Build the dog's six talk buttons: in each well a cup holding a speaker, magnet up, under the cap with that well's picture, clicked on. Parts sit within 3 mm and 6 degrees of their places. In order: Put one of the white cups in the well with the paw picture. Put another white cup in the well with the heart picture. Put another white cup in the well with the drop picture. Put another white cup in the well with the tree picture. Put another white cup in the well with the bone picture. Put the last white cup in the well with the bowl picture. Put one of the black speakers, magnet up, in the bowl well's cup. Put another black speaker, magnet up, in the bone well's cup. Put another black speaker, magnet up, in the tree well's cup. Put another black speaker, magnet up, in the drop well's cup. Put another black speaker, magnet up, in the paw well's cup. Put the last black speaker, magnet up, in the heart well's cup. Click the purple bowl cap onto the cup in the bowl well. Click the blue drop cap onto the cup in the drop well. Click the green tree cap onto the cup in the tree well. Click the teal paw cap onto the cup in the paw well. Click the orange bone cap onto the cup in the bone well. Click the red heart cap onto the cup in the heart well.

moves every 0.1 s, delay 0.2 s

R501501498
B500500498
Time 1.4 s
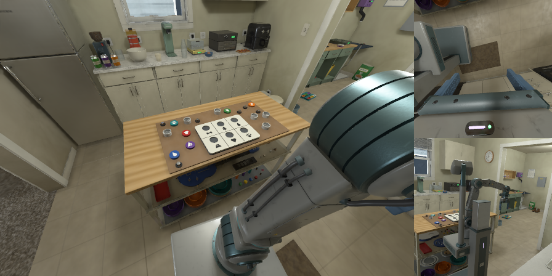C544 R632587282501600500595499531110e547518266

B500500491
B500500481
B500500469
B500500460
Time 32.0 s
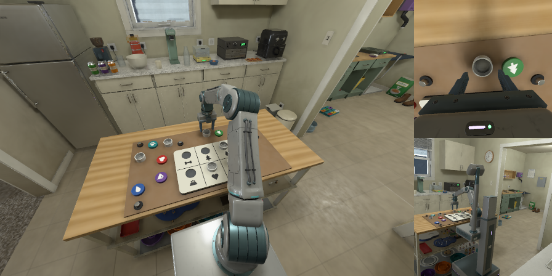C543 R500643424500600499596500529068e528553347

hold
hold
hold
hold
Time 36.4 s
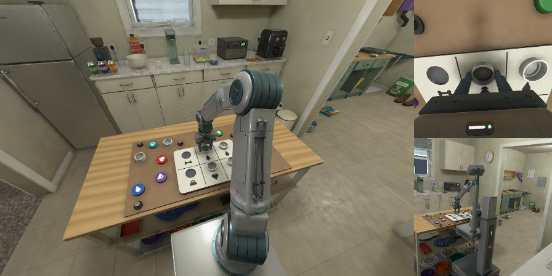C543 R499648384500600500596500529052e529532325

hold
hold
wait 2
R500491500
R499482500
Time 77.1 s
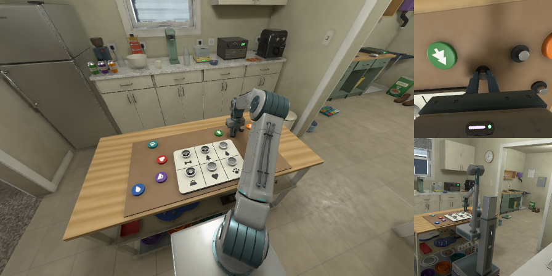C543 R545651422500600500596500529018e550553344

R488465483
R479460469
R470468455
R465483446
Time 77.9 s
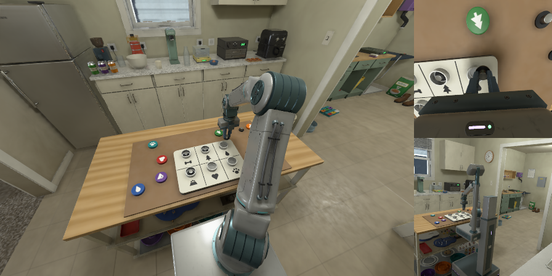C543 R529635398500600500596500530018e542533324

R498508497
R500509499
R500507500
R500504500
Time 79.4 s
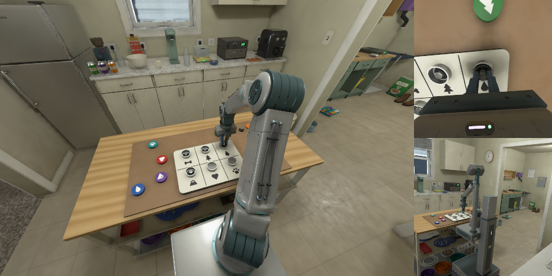C543 R526643393500600500596500530018e540532323

R501509500
R501506500500500500510
R500503500501500500503
hold
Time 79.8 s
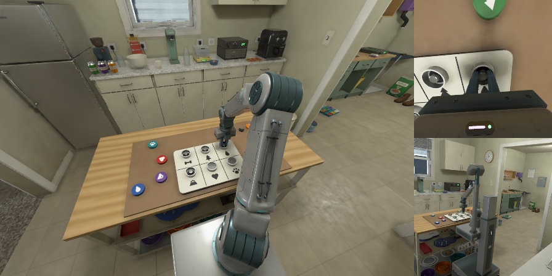C543 R526647393500600500595500530018e541534326

hold
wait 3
R500491500
R501483501
R506481507
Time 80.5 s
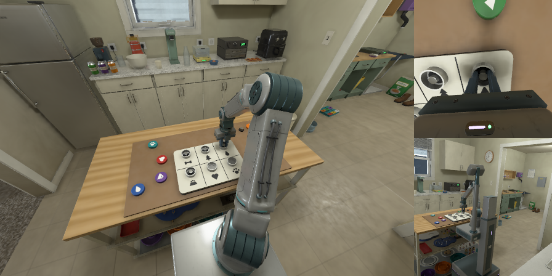C543 R526648393500600500595500530021e541534326

R513487516
R525494531
R535498543499500500513
R544500552
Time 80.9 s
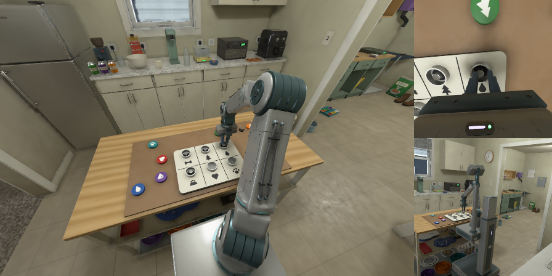C543 R529641397500600500595500530021e543534326

R547501557
R548501558
R547501557
R540501549
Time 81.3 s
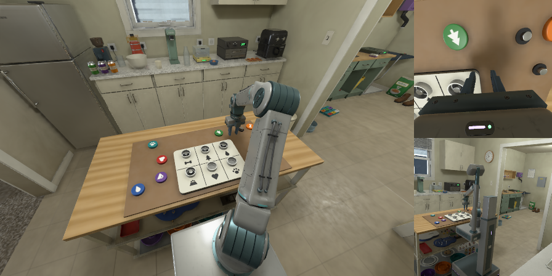C543 R544641415500600499595501530034e549545336

R532502539
R519505524
R509507512
R502507503
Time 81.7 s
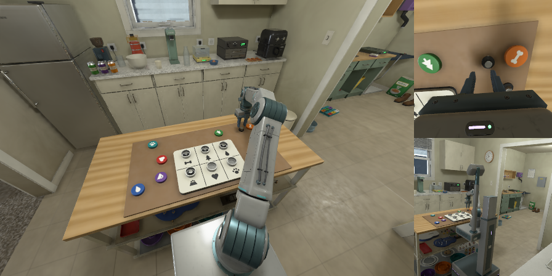C543 R561641435499600499595501530034e554564350

R500505501
hold
hold
hold
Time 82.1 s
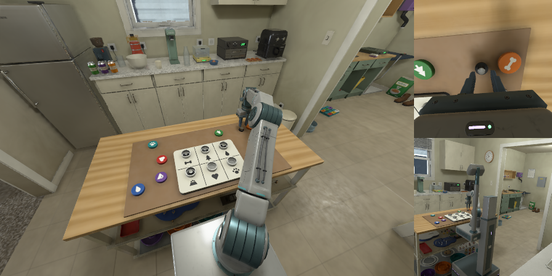C543 R563644438500600499595500530034e554569352

R499505499
R497510498
R498514498
R499514499
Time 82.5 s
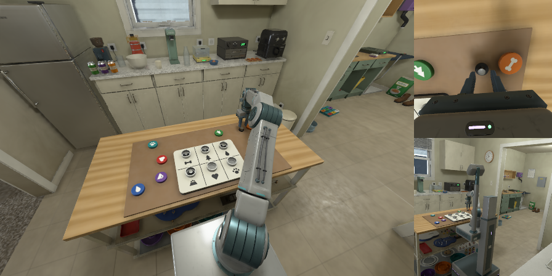C543 R563645438500600500595500530034e554569352

R500512500
R500508500
hold
R500501499
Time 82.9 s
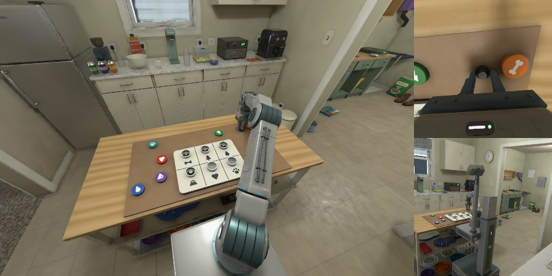C543 R562651437500600500595500530034e554570353

hold
R500500500500501500466
hold
hold
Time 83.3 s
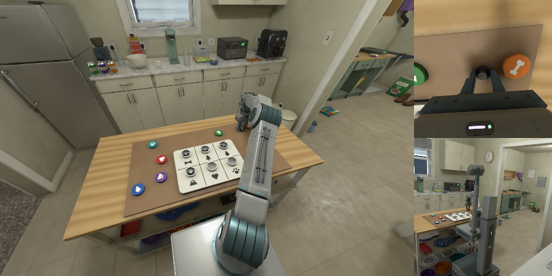C543 R563651437500600500596500529019e554570353

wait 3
R499490498e503494496
R497479494e503485490
R493465481
R487461466
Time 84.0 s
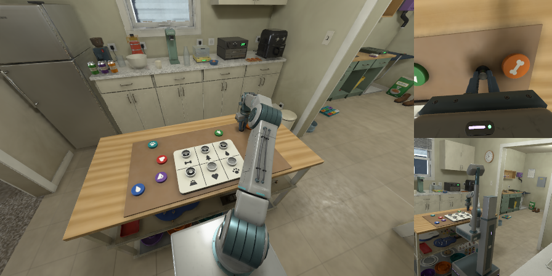C543 R562649437500600500596500529018e555568351

R481467449
R477482437
R475494431
R474497430
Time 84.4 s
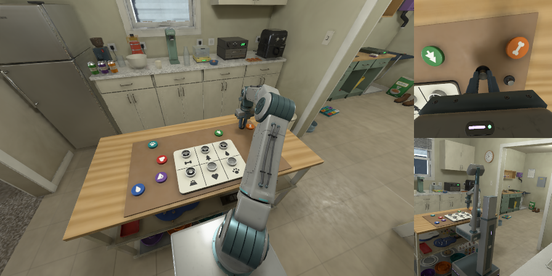C543 R558637425500600500596500529018e554552341

R474499430
R474500430
R475500430
R475499433
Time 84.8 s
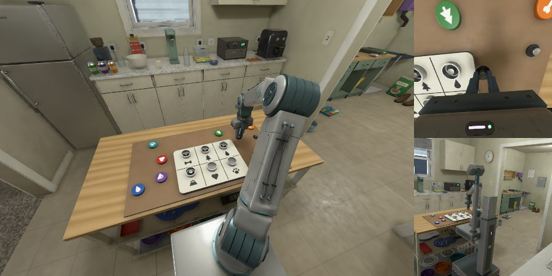C543 R546635393500600500596500529018e547529316

R478500442
R483501454
R490503472
R494505487
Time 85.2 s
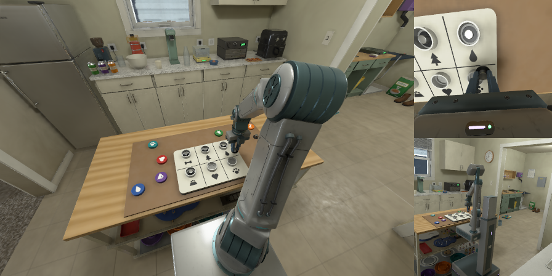C543 R538635371500600500596500529018e540521302

R498507496
R499508499
R500507500
R500505501
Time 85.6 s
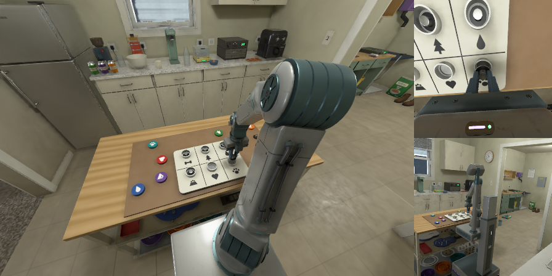C543 R535637363500600500596500529018e537520298

hold
hold
hold
R501505500
